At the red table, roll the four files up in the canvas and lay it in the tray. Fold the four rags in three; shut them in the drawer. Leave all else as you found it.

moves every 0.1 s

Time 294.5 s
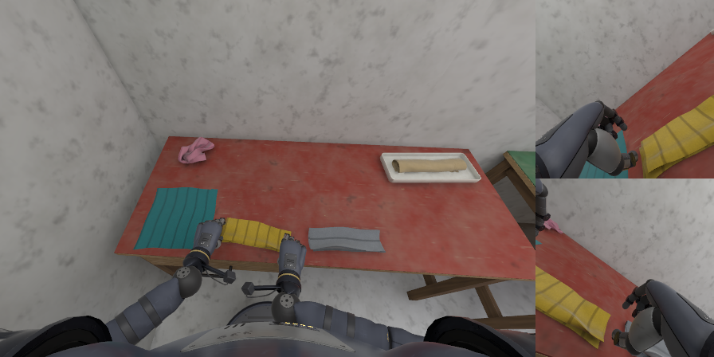C555 R514677306508588547514452587023t515520624i515573625m507544574r490540566l478539559e581629235 L460675320507588547486548413023t515480624i515427625m507457574r490460566l479460560e400620221 E500554

R499490500495499501500 L500492499494499501500
R500494500497499501500 L500494499496499500500
R500497500 L500498499498500500500
L500500500
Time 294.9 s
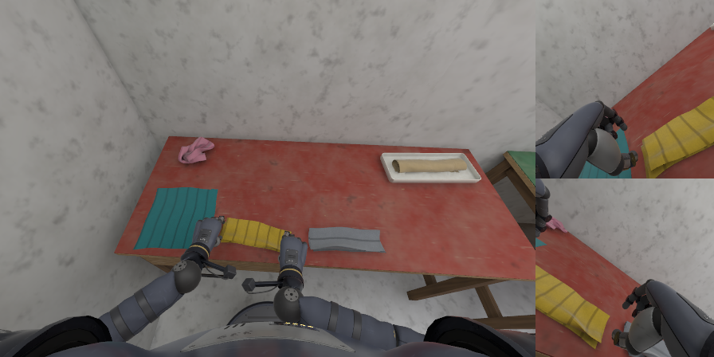C555 R514673306506591542513458590023t515520624i515573625m507544574r490540566l478539559e583629235 L460673319506591541486542410023t515480624i515427625m507457574r490460566l479460560e397618224 E500554

R500501500
hold
B500500501
B501500509
B503500523
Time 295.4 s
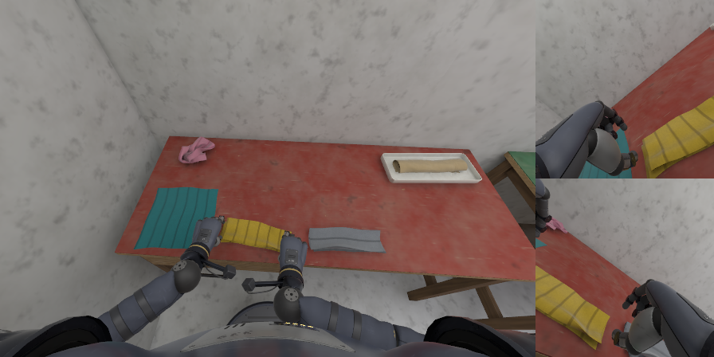C555 R514673306506590542514457589023t515520624i515573625m507544574r490540566l478539559e583629235 L460673319506591541486542410023t515480624i515427625m507457574r490460566l479460560e396618224 E500554

B505500539
B506500553
R498501501 B507500562
L499501499500499500500 B508501567
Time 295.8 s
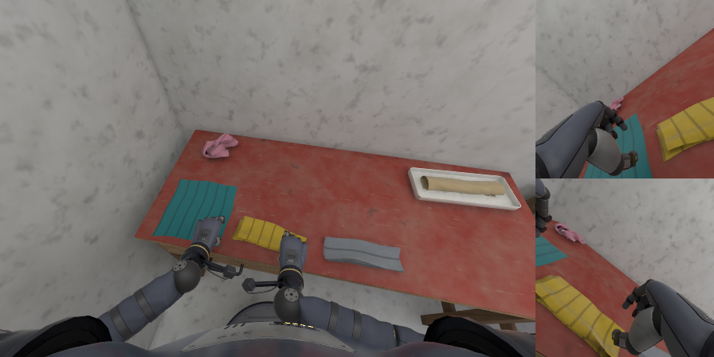C555 R514673306506590542513457589023t515520624i515573625m507544574r490540566l478539559e583629235 L460673319506591541486542410023t515480624i515427625m507457574r490460566l479460560e397618224 E500554

L499501499 B509501568
B508500565
B507500558
B506500547
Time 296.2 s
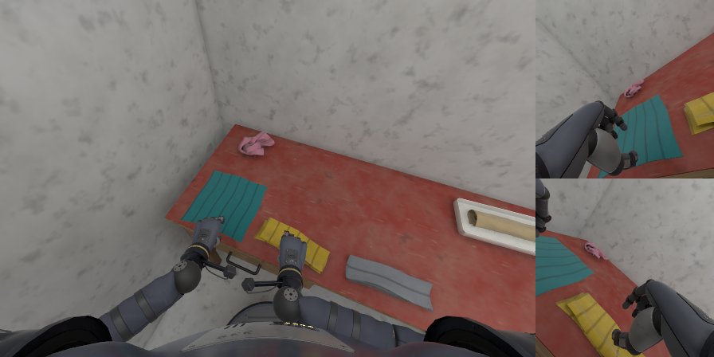C555 R514673306506590542514457589023t515520624i515573625m507544574r490540566l478539559e583629235 L460673319506591541487542410023t515480624i515427625m507457574r490460566l479460560e397618223 E500554

B504500533
R501501499 L501501500 B502500517
L502500500500501500500
L502500500
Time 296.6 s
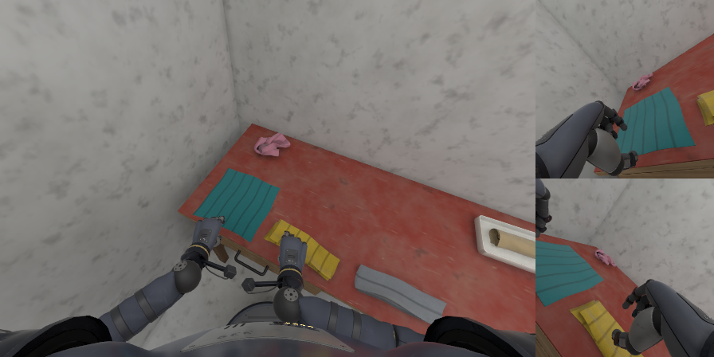C555 R514673306506590542514457589023t515520624i515573625m507544574r490540566l478539559e583629235 L460673319506591541486542410023t515480624i515427625m507457574r490460566l479460560e397618224 E500554

R501501500
hold
hold
Lt500499500
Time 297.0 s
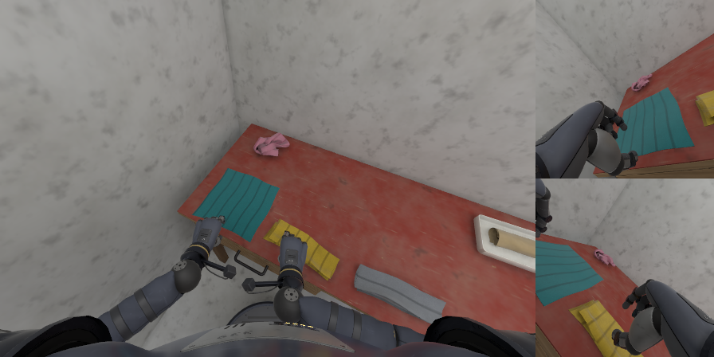C555 R514673306506590542514457589023t515520624i515573625m507544574r490540566l478539559e583629235 L460673319506591541486542410023t515480624i515427625m507457574r490460566l479460560e397618224 E500554

R499500503499501500500t501503500i500498500 L499500504499501500500i500501500
R498499507t501507499i501494499m500500498r500500498l501500499 L499499509
R497499513498502501500t500502500i500499500m499500500r500500499l501500500 L497499515498502501500
R495498519496503501500t500498501m500500501r500500501 L496499521496503501500
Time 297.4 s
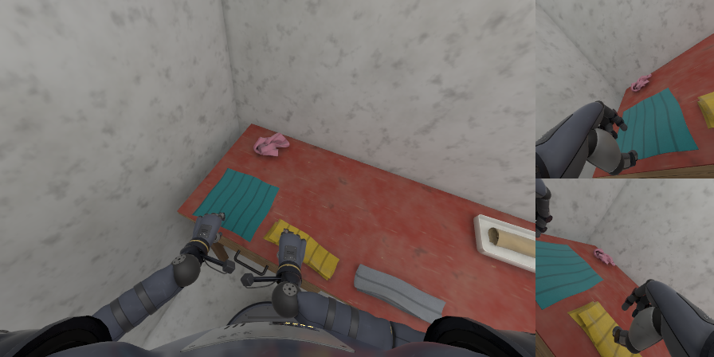C555 R513673309506591540515459590017t515525624i516570625m506544573r490540565l479539559e581629237 L459672323507592540484540410022t515479624i515427625m507457574r490460566l479460560e395618228 E500554

R493497524495503502500r500500501l500500501 L494498528495503502500
R493496528494504502500m500500501 L493496534494504502500
R492495532493505502500e480503524 L493495539493505502500
R491494535493505502500e478502528 L493495543493506502500
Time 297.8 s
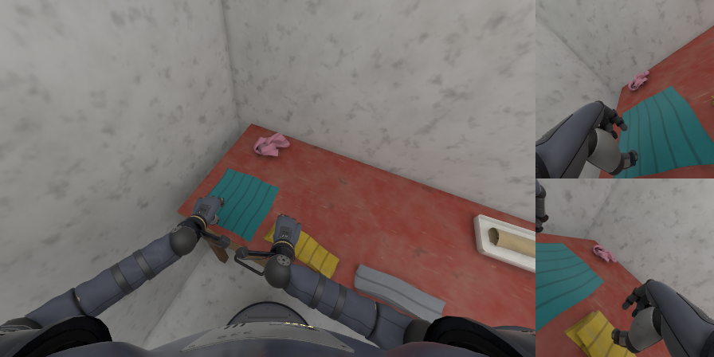C555 R510671321506595532522468592022t515521625i515572625m506543574r490540566l479539560e574631244 L457670337506595531478532408022t515479624i515427625m507457574r490460566l479460560e391615245 E500554

R491494537493505502500e476500528 L492495544493506502500
R490494537493506502500e474498528 L492495544492505502500
R490494536493506502500 L492495543492505502500
R491494536492506503500 L492494543493506502500
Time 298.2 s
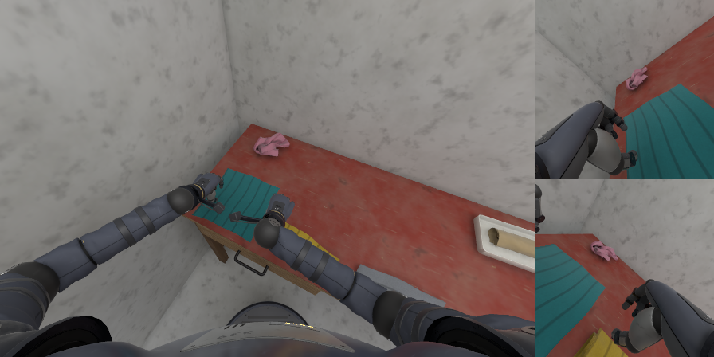C555 R506668336505598521531479593022t515521625i515572625m506543574r490540566l479539560e563630257 L453668356505598520469520407022t515479624i515427625m507457574r490460566l479460560e390606266 E500554

R491494536492505503500 L492494544493506502500
R491494536493505502500 L493494543493505502500
R492495533494505502500 L494494540493505501500
R493495529494505502500e484485532 L494495536494505501500
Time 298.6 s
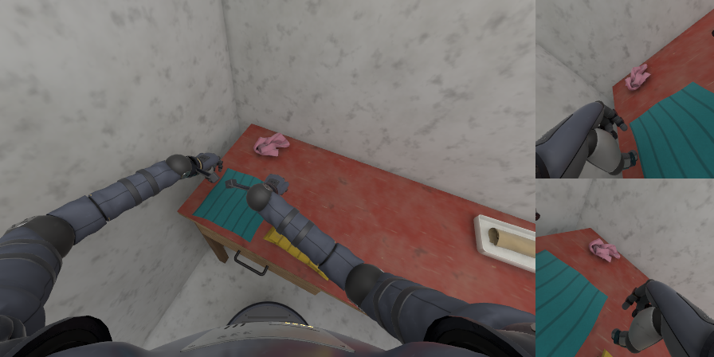C555 R502666351503600509539491592022t515521625i515572625m506543574r490540566l479539560e551626269 L450666374503600509461509408022t515479624i515427625m507457574r490460566l479460560e395597285 E500554

R494496524495504501500e492483532 L495496530495504501500
R496497520497503501500e496483528 L497497523496503501500
R497498514498502501500e498487519 L498498516497502501500
R498499509498501501500e498491513 L499499510
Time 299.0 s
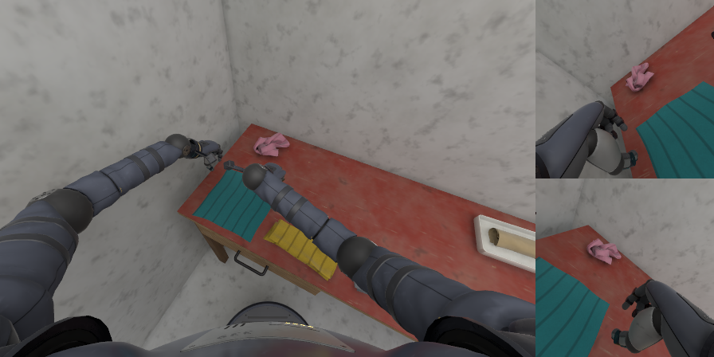C555 R500664360501600503544497590022t515521625i515572625m506543574r490540566l479539560e548619281 L448664385501600502456503410022t515479624i515427625m507457574r490460566l479460560e403592294 E500554

Re499496506 L500500505
hold
R500500500 L500501499500500500500
hold
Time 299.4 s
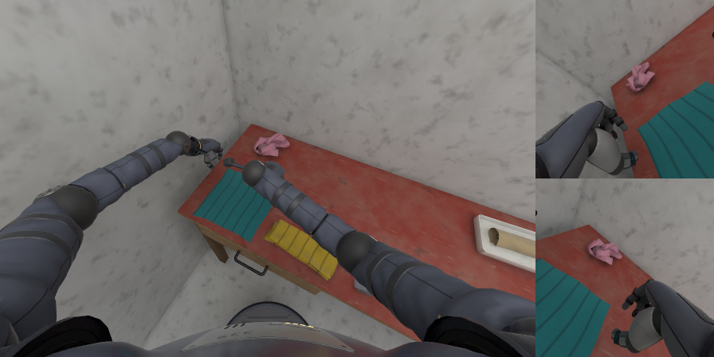C555 R499664361501600502544498590022t515521625i515572625m506543574r490540566l479539560e548618283 L448664387501600502456502410022t515479624i515427625m507457574r490460566l479460560e404592296 E500554

hold
hold
R500503499 L500502500
R500509499e500508500 L500508500e499504502
R500516500e500516501 L500516500e499513502
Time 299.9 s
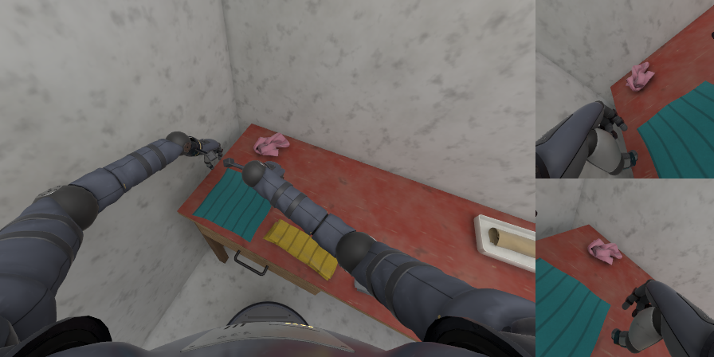C555 R499664361501600502544498590022t515521625i515572625m506543574r490540566l479539560e548618283 L448664387501600502456502410022t515479624i515427625m507457574r490460566l479460560e404592296 E500554

R501523500e500521500 L499523500e500521500
R501527501e499521499 L500527501e503523500
R500525500e499520500 L501525500e502522500
R500520499e500520500 L501520499e500520500
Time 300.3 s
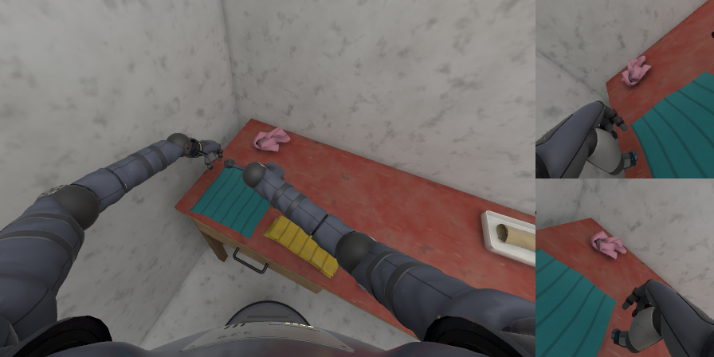C555 R499666361501600502544498590022t515521625i515572625m506543574r490540566l479539560e548618282 L448666386501600502456502410022t515479624i515427625m507457574r490460566l479460560e405592296 E500554

R500519499e500520500 L500519499e500519500
R500519500e500519500 L499519500e500519500
R500520500e500519501 L500520500e500519500
R500520500e500519501 L500520500e500519500
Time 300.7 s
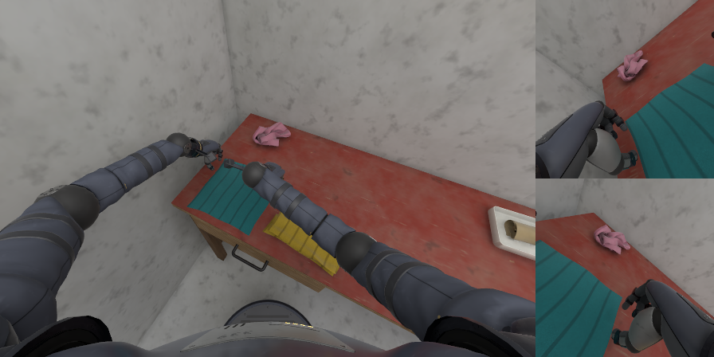C555 R499666361501600502544498590022t515521625i515572625m506543574r490540566l479539560e548618283 L447666386501600502456502410022t515479624i515427625m507457574r490460566l479460560e405592296 E500554

R500517500e500519501 L500517500e499518500
R500510500e501517501 L500511500e497514500
hold
hold
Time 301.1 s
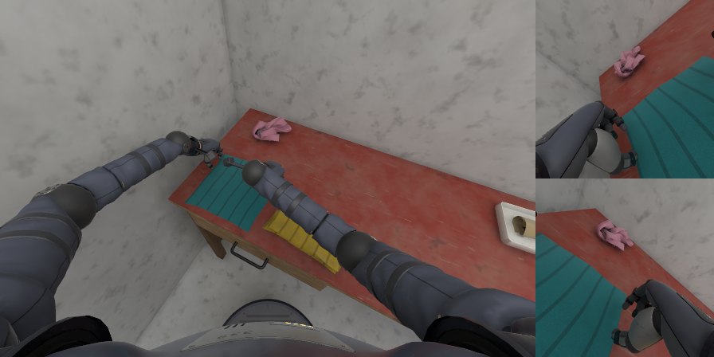C555 R499663361501600502544498590022t515521625i515572625m506543574r490540566l479539560e548618283 L448664386501600502456502410022t515479624i515427625m507457574r490460566l479460560e404591296 E500554

hold
hold
R500502500
R500503500 L500502500
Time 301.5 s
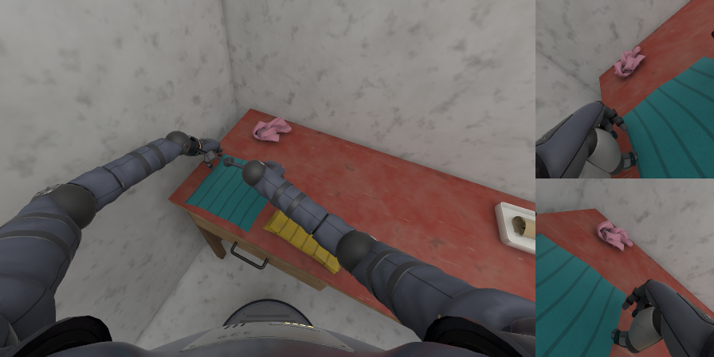C555 R499664361501600502544498590022t515521625i515572625m506543574r490540566l479539560e548618283 L447664386501600502456502410022t515479624i515427625m507457574r490460566l479460560e404591296 E500554

R500506500e502499502 L500505500
R500509499500501500500e503498504 L500509500
R501512500e503498503 L500512499
R501514500e502498502 L500514499
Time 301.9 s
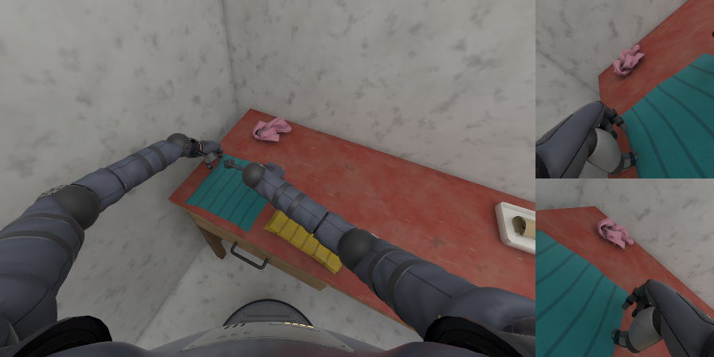C555 R499667361501600502545498590022t515521625i515572625m506543574r490540566l479539560e549617284 L447667386501600502456502410022t515479624i515427625m507457574r490460566l479460560e405592296 E500554

R501515499e502498502 L500514500
R500513499e502498503 L500513500500500501500
R500511500e502498504 L500510500
R500507501e502498503 L501507500
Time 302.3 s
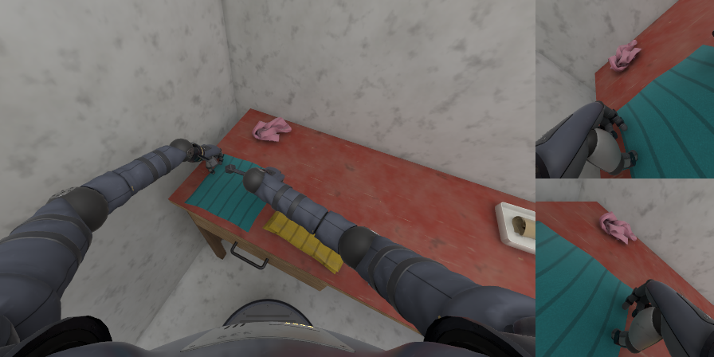C555 R499672361501600502544498590022t515521625i515572625m506543574r490540566l479539560e550616285 L447672386500600502456502410022t515479624i515427625m507457574r490460566l479460560e408594296 E500554

R501504500
hold
hold
Rt500501499
L500502500
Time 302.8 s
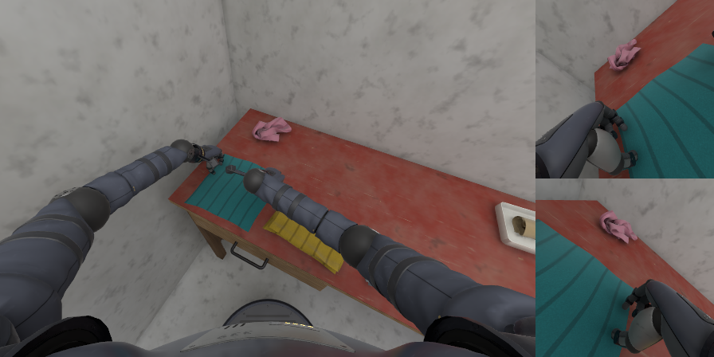C555 R500673361501600502545498590022t515521624i515572625m506543574r490540566l479539560e550616286 L447673387500600502456502410022t515479624i515427625m507457574r490460566l479460560e408595296 E500554

L500503500
R500503500t499500500 L500504500
L500504500
Ri500501500
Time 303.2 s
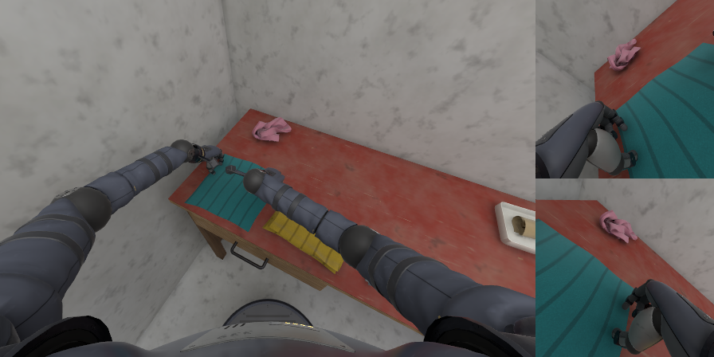C555 R499673362501600502545498590021t515522624i515572625m506543574r490540566l479539560e550616286 L447673387500600502456502410022t515479624i515427625m507457574r490460566l479460560e409595297 E500554

Rt500504500i500496500m500500499r500500499l500500499 L500505500
Rt500499500i500500501m500501500r501500500l501500500
Rm500501500r501500500
Ri500502500m500500501r500500501
Rr499500500
R500503501t499498501i499501500 Lt501499500
